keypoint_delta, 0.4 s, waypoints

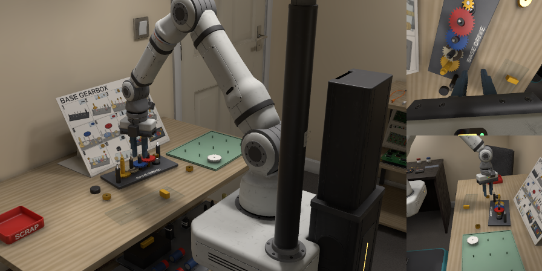R -215 642 1432, 0 100 0, 95 0 -31, 25. Base. Camera 1511, 0 37 93, 100 0 0

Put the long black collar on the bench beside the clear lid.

R460505548513501520489501482 B500500500
